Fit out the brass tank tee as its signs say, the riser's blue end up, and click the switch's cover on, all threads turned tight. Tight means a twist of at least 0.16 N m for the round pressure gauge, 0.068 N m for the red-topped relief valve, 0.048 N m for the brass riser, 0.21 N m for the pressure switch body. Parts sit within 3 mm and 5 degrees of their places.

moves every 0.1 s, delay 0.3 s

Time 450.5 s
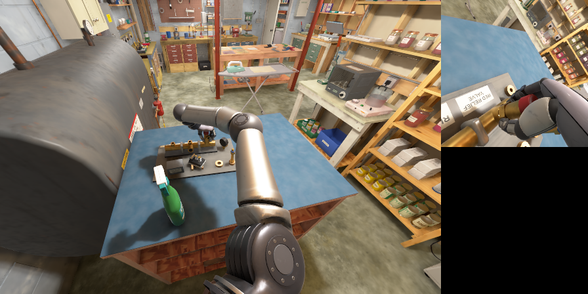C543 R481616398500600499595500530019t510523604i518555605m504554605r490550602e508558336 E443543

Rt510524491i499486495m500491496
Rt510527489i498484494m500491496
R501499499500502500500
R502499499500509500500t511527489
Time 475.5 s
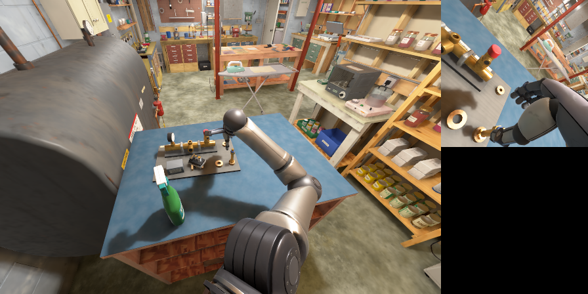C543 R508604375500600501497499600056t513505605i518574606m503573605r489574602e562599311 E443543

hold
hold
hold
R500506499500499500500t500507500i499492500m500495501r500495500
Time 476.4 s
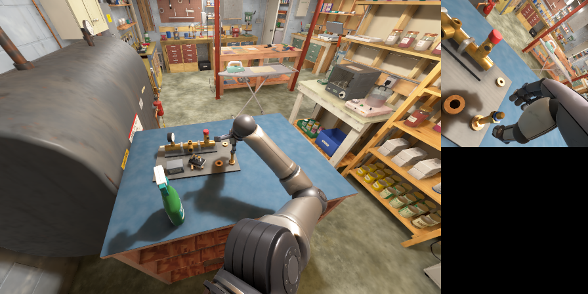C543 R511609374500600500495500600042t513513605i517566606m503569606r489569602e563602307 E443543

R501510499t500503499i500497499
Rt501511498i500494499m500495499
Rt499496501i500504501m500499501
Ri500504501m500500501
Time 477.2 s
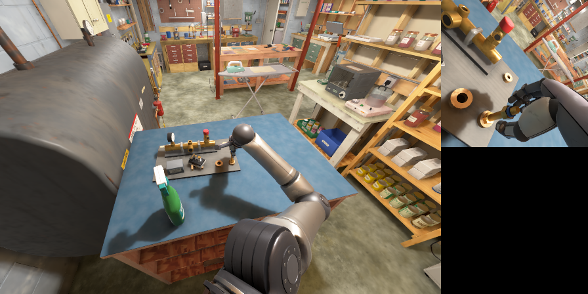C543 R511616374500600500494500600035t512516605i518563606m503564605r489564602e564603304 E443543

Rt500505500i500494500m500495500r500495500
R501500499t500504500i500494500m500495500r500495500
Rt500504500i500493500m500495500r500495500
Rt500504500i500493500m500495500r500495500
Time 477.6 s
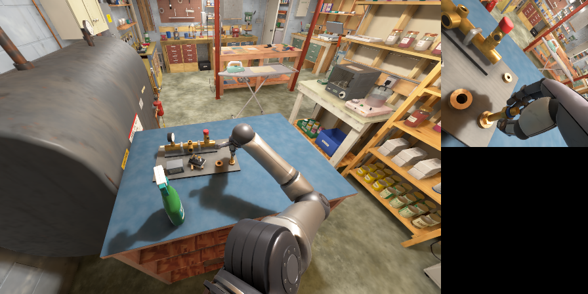C543 R511616374500600500495500600022t513522605i518556606m503558605r489558602e564603305 E443543

R501500499500501500500t500500499i500499499m500495500r500495500
Rm500494500r500495500
Rt500502500i500498499m500499500r500494500
Rt501509499i500493499m500500499r500493500
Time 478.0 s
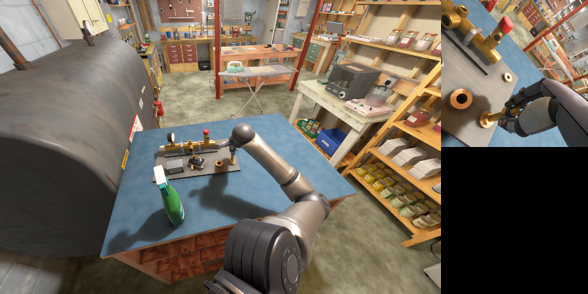C543 R511616374500600500495500600015t512524605i518551606m503552606r489552602e564603305 E443543

Rt501514497i500491498m500499498
Rm500497499
Rt501511497i499491498m500496499
R501498500i499491497
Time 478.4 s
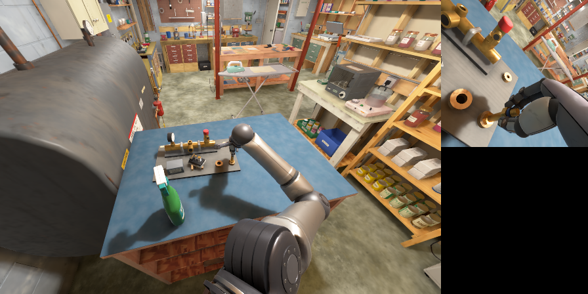C543 R511616374500600500496500600013t513525605i518550606m503551605r489545602e564603305 E443543

R501491500500499500500t501511497m500496498
R500482500500497500500
R493474502500492500500t501512496
R484470505500486500500
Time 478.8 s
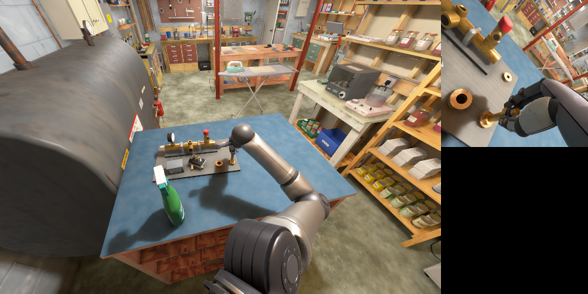C543 R511615374500600500495500600012t512525605i518549606m503551606r489544602e564603305 E443543

R474474509500482500500t502514496i499491497e489484523
R468479512500480500500t502515495i499490496m501495498e487482525
R464485514500479500500
R463487514500478501500
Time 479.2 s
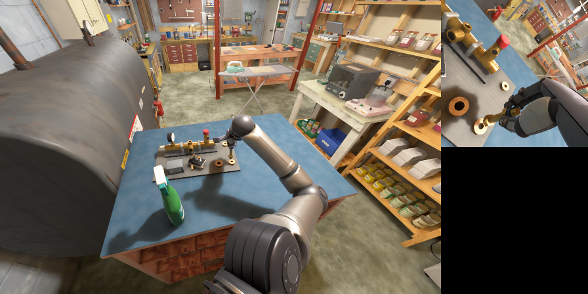C543 R506606376501600500481500598012t512525604i518549606m503551605r489543602e562598311 E443543

R462489514500478501500
R462490514500478501500
R461491514501478500500
R461492515501478501500
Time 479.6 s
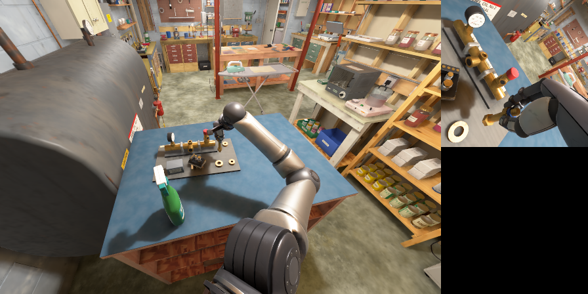C543 R493601381500600499456501590011t512526604i519548606m504551605r489543602e557590319 E443543

R461492514501478501500
R462492514500478501500
R462492514500478500500
R463493514500479500500t503515496i498490496
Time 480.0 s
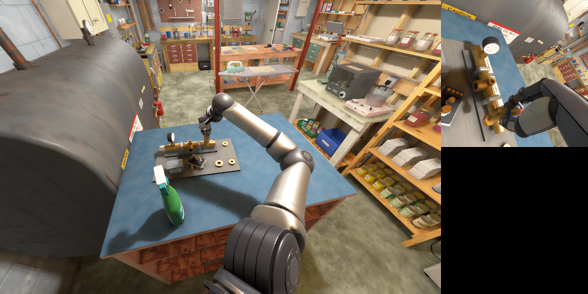C543 R478599387500600500433501574011t512526604i519548606m504551605r489543602e551577327 E443543

R466496513501481500500
R471499511501484501500
R482500506
R492500502500496501500
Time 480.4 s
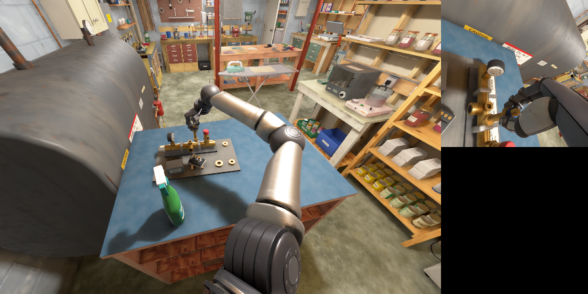C543 R465596393501600499416501554012t512525605i518549606m504551605r489543602e540561332 E443543

hold
hold
hold
hold
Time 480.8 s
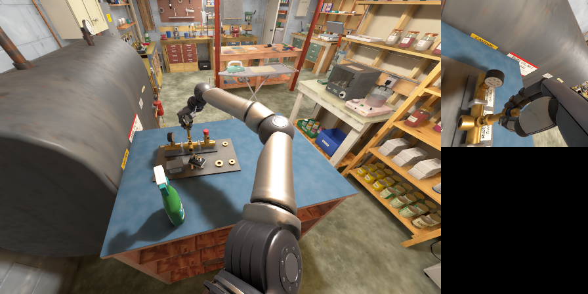C543 R460597395500600500411500546012t512525605i518549606m504551605r489543602e535558333 E443543

hold
R501502498
R501505497
R501507497
R501507498
R501507499
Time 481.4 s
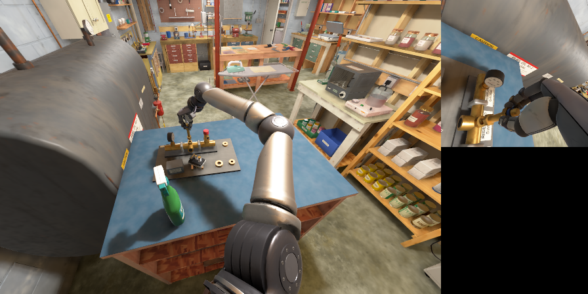C543 R460597394500600500411500546012t512525605i518549606m504551605r489543602e535558333 E443543

R501506499500501500500
R501504499500511500500
R500501499500523500500
R501500499500536500500
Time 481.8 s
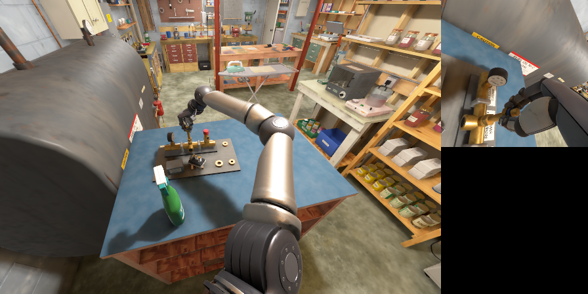C543 R460600394500600500411500546012t512525605i518549606m504551605r489543602e535559333 E443543

R501500499500544500500
R501500499500549500500
R501500499500550500500
R501499500501546500500t503514496i499488496
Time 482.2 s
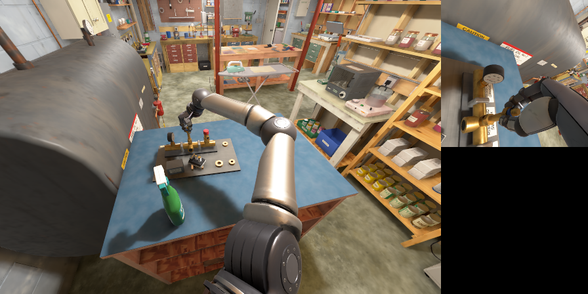C543 R460601394500600499429501571011t512526605i518549606m504551605r489543602e536558333 E443543

R501500499501538499500
R501500499501524499500
R501500499500511500500
hold
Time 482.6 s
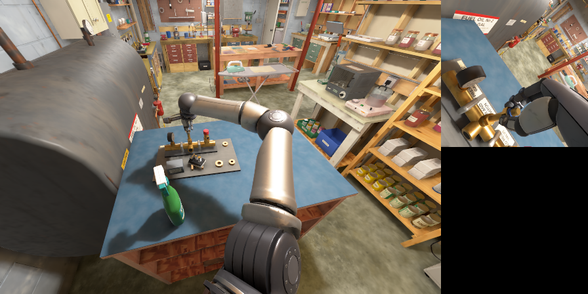C543 R460601395500600500480500598012t513526605i517549606m504551605r489543602e530550333 E443543

hold
Rt501510497i500490497m500497499
R501500498500499500500t500504499i500497499m500499500
Rt500499500i500501500m500501500r500501500
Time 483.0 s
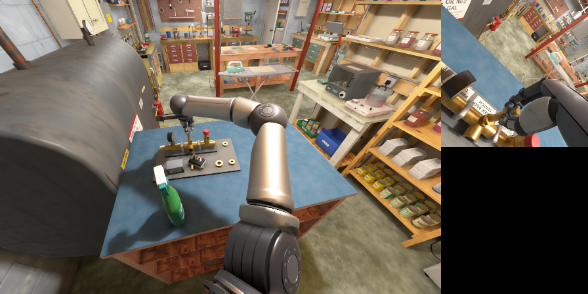C543 R460601395500600500495500600012t513526605i517550606m504551605r489543602e527549333 E443543

R501499499t500498500i499502500m500502500r500503500
R501492499t500497500i499503500m500503500r500504500e499501501
R502483498500502500500t500496500i499504500m500504500r500505500e499498500
R505472491500505500500t500490500i500514499m500511500r500518500e502494498
R509468482500510500500t500483500i500519499m500516500r500522500e506492496
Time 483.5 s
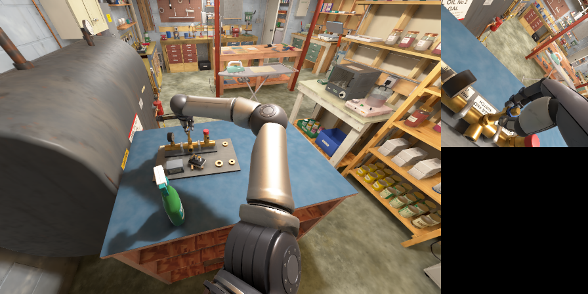C543 R460601395500600500494500600016t513524605i518552606m504553606r489545602e528549333 E443543

R514478467500514500500t500483500i501518499m500517500r500518501
R520494457500518500500m500511499r500513500
R521516455500519500500t500495499r500508500
R519533461500520499500i500501500r500505499
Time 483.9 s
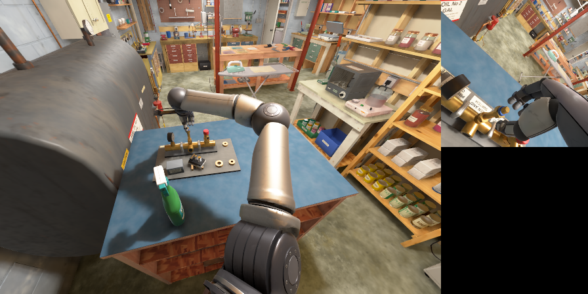C543 R462592391500600500502500600044t513511605i517568606m503567606r489565602e531548332 E443543

R513546472500520499500
R508550483499519499500
R505545491499516500500
R503535495499512500500e486504505
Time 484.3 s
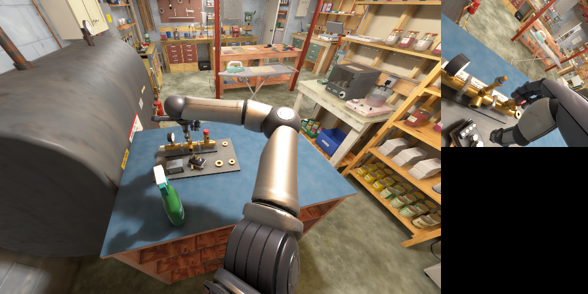C543 R468598376500600500526500597059t513504604i518575605m503575605r489575602e535551332 E443543

R502520497500507500500e491503503
R501508499
hold
hold
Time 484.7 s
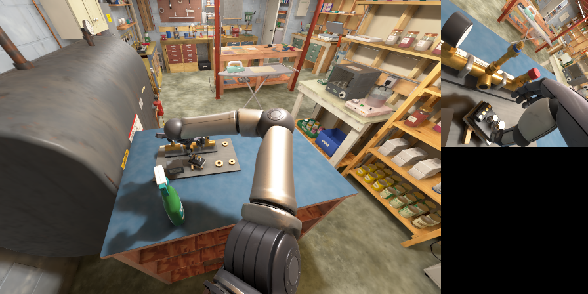C543 R470613373501600500543500590059t513504604i518575605m503575605r489575602e531552333 E443543

R500507499
R500516500500501501500
R500525500
R501527500
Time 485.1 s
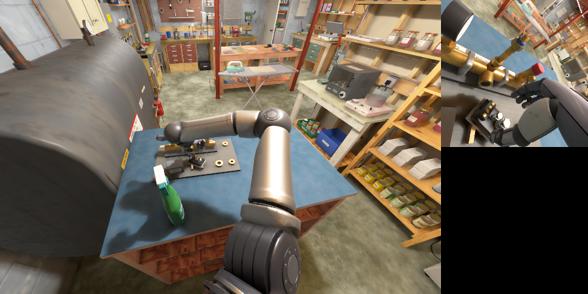C543 R469615373500600500545500589059t513504604i518575605m503575605r489575602e531552333 E443543

R501525499
R501519499
R501511499
R501505499
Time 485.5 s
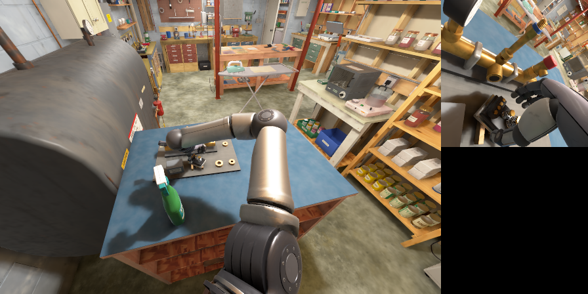C543 R469624373500600500546500589059t513504604i518575605m503575605r489575602e528553334 E443543

hold
hold
hold
R501499499500501500500t500507500i500495500m500495500r500495500
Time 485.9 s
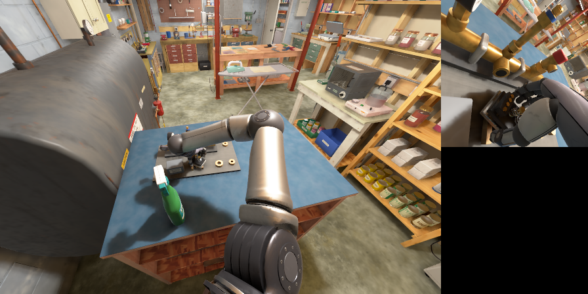C543 R469627373500600500545500589059t513504604i518575605m503575605r489575602e527554334 E443543

hold
R500499500500501500500t500506500i500496500m500495500r500495500
Rt500505500i500495500m500495500r500495500
Rt500504500i500495500m500495500r500495500
R501499499t500504500i500495500m500495500r500495500
Rt500504500i500495500m500495500r500495500
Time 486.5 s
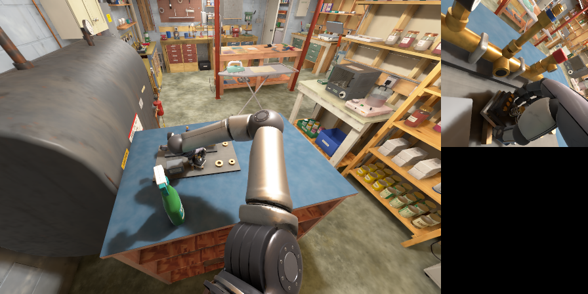C543 R469627373500600500546500589047t513510604i518570605m504570605r489570602e527554334 E443543

Rt500499500i500495500m500495500r500495500
Ri500495500m500501500r500498500
Rt500510499i500496499m500499499
Rt501521496i500492498m500496499r500499500
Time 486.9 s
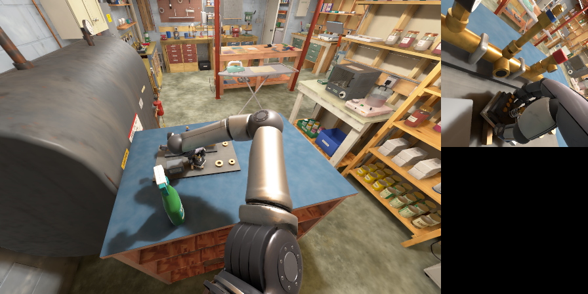C543 R469627373500600500547500589039t513513604i518564606m504565605r489564602e527554334 E443543

Rt502529493i500488497m500493498r500496499
R501500500500501500500t502526493
R501498500i499485497m500491498
R501490499500500500500
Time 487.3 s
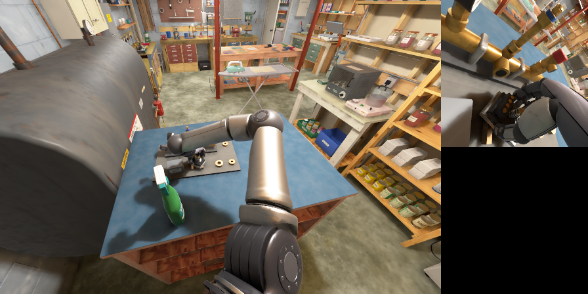C543 R469627373500600500547500589037t513514604i518563605m503564605r489563602e527554334 E443543

R501479500500498500500t501525493
R500463500500496500500e513497497
R500449501500495500500
R499440504501494500500
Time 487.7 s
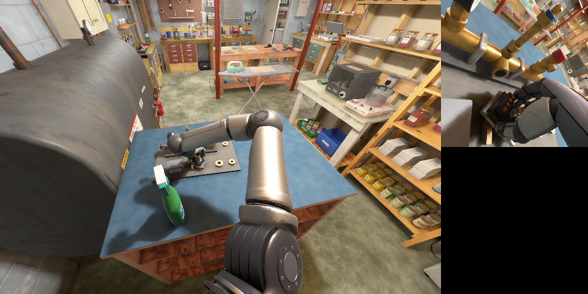C543 R469625373500600500547500588036t514515604i517563605m503564605r489563602e528553334 E443543

R497437508501494500500
R493439516500494500500t499525493
R489443524500493500500
R484453535500493500500
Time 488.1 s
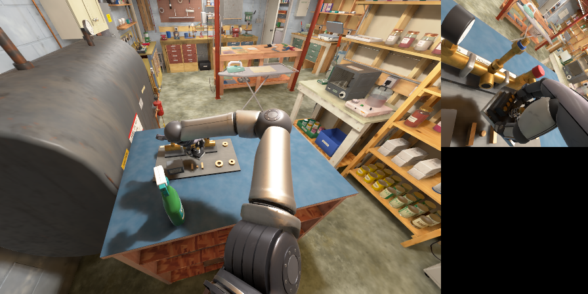C543 R469608374500600500541500591036t514515604i517563605m503564605r489563602e532551332 E443543

R481465542500494500500e467484499
R482479540501495500500
R485490531501496500500
R492496518
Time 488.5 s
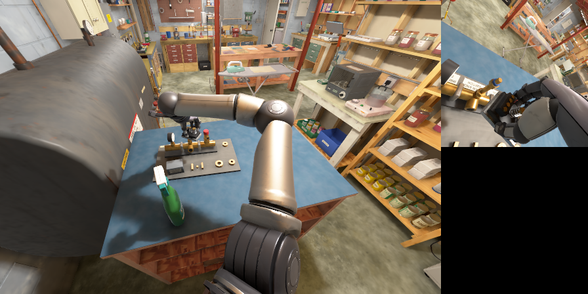C543 R464589384500600499534501594036t513515604i517563605m503564605r489563602e525543331 E443543

R497498507
hold
hold
hold
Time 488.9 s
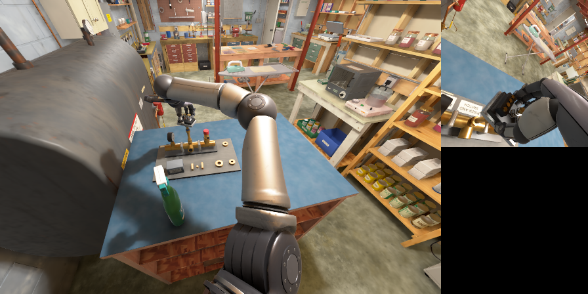C543 R460586395500600500529500596036t513515604i517563605m503564605r489563602e518542331 E443543

R501502499
R502505499
R502507499
R501506499
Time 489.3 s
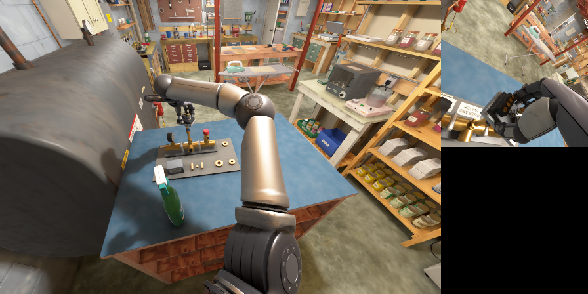C543 R459586395500600500529500596036t513515604i517563605m503564605r489563602e518542331 E443543

R500506499
R500505498
R501503498500505500500
R501501499500510500500
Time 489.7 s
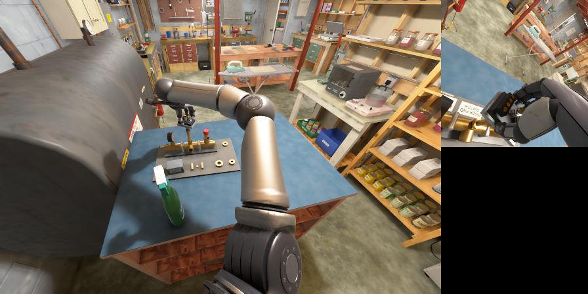C543 R460589395500600500529500596036t513515604i517563605m503564605r489563602e518543332 E443543

R501500499500517500500
R501500500500521500500
R502500500499523500500
R502500500499524500500
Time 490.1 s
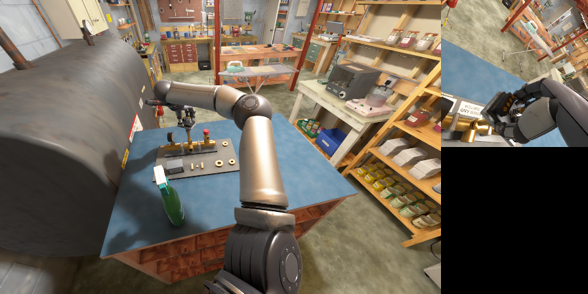C543 R459590395500600500539500592036t513515604i517563605m503564605r489563602e515542332 E443543

R502500499500524501500t499525493r501496500
R502500499500524501500
R502500499500523500500
R502500500500523500500e472512499
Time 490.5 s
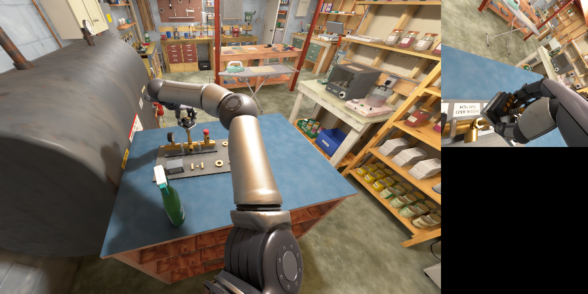C543 R460590396500600500565500576036t513515604i517563605m503564605r489563602e506542331 E443543

R502500500500524500500
R502500499500523501500
R502500499500520500500
R502500499500516500500
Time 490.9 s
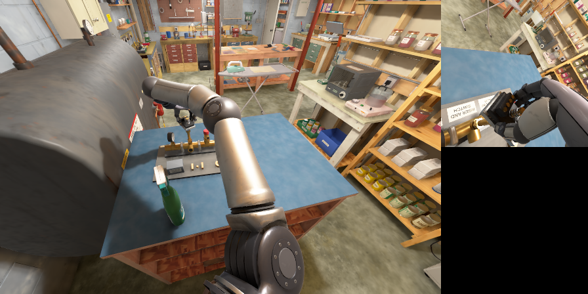C543 R460590396500600500584500554036t513514604i517563605m503564605r489563602e496545330 E443543

R501500499500510500500
hold
hold
hold
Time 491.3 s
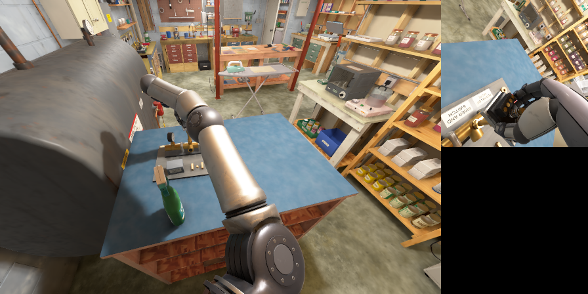C543 R460590396500600500594500535036t513515604i517563605m503564605r489563602e487550329 E443543

R501500499500501501500t499519496i500489498m501493498r500496499
Rt499507499i500496499m500498499r500499500
R501500499500502500500t500499500i500501500m500501500r500501500
R501498499500500500500t500498500i500502500m500502500r500502500
R500489500500493500500t500497500i500503500m500504500r500503500
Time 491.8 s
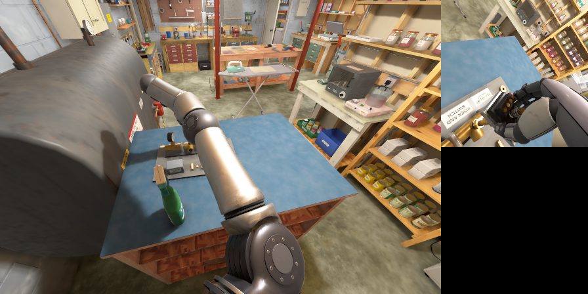C543 R460590396500600500594500533037t512514604i517563605m503564605r489563602e486551328 E443543

R501477503500485501500t500496500i500504500m500505500r500504500
R510469506500480501500t500490500i500511500m500511500r500512500
R521470508500478500500t500483500i500518500m500518500r500517500
R533480512501477500500t500481499i500519499m500519500r500520499
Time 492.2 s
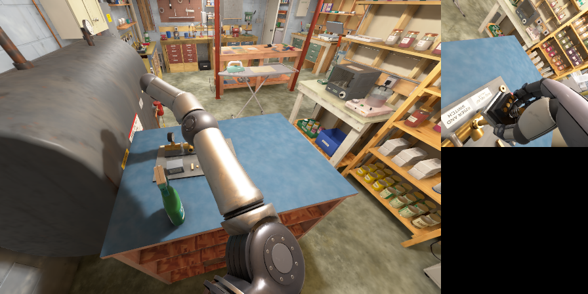C543 R460588396500600500593500537043t512511604i517566605m503567605r489566602e488548328 E443543

R540492514501477500500m500512500e560489508
R538508512500477500500
R530521509500477500500r500502500
R515533505500477500500
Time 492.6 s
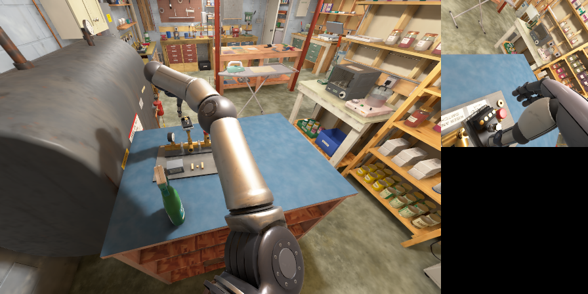C543 R468579400500600500579500561081t512492604i518587605m503587605r489586602e505540330 E443543

R501538499500477501500
R489529489500477500500
R480514479500477500500
R469505477500478500500t500503501e505502500
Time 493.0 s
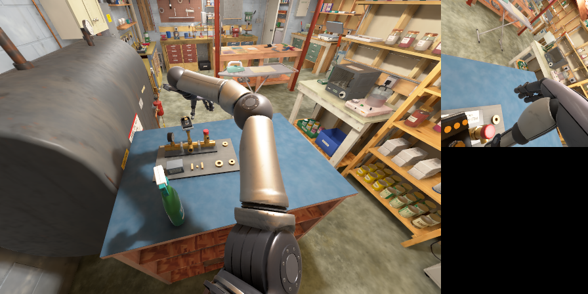C543 R477587403500600500558500581081t512489603i518589604m503589605r489590602e521544332 E443543

R458503483500478500500e489499501
R450500500500477500500e470497502
R449499517500477500500e458499501
R461499534501477500500
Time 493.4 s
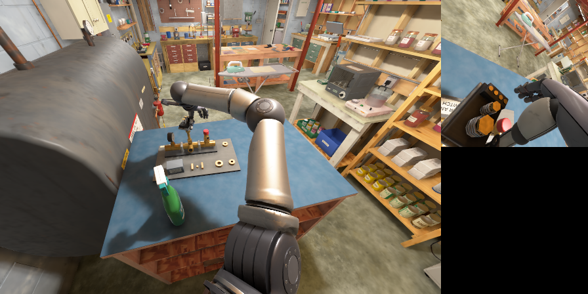C543 R468593398500600500533500594081t512489603i518589604m503589605r489590602e523545332 E443543

R476499544501477501500
R498499545501477501500
R516499538501477501500
R532499521501478501500
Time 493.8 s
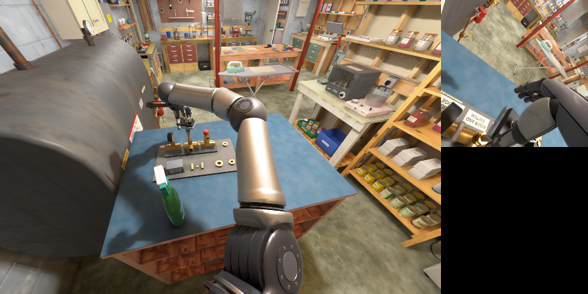C543 R452593405501600499505501600081t512489603i518589604m503589605r489590602e509546333 E443543

R539499502501478501500
R535498480500477501500
R524499462500477500500
R504499450500477500500e550517496
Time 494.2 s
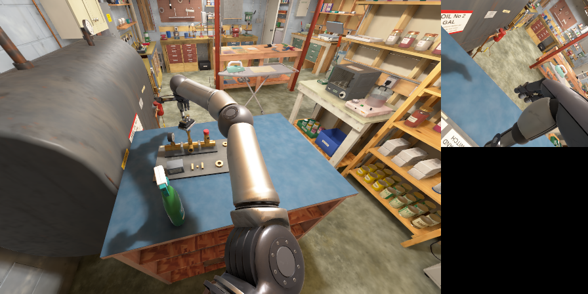C543 R458593416500600500477500597081t513490603i518589604m503589605r489590602e515551334 E443543

R485500447500477500500
R466499456500477500500
R454499469500477500500
R449500489499477500500
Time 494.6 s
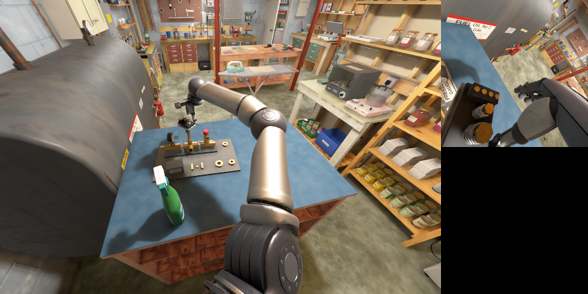C543 R464593403500600500450500587081t512490603i517589604m503589605r489590602e533556333 E443543

R451500509499478500500
R465500528500484500500
R482500540501490501500
R507500542
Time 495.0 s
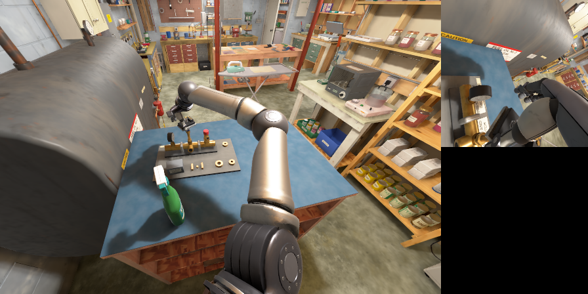C543 R448593395500600500427500569081t512490603i518589604m503589605r489590602e522552335 E443543

R526499536
R542498521
R549498504
R545499482e567501501
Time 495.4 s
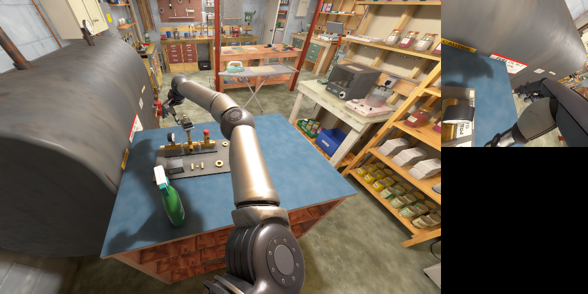C543 R443593408500600500419500559081t513490603i517589604m503589605r489590602e506555335 E443543

R533500465
R512499454
R493499452
R473500461
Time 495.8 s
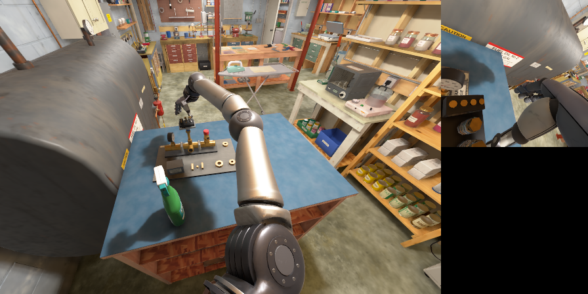C543 R458593408500600500420500559081t512490603i517589604m503589605r489590602e525556335 E443543

R460500475
R455500497
R458500515
R471500533
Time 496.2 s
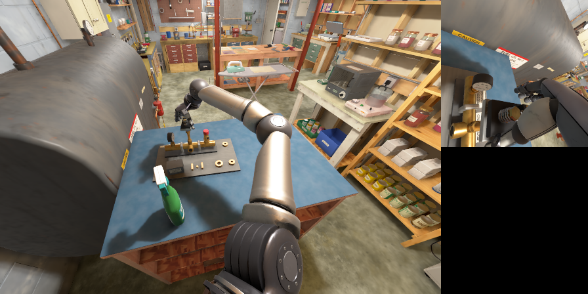C543 R455593394500600501420499560081t512490603i518589604m503589605r489590602e531556334 E443543

R487500543
R508500543
R526499536
R542498521
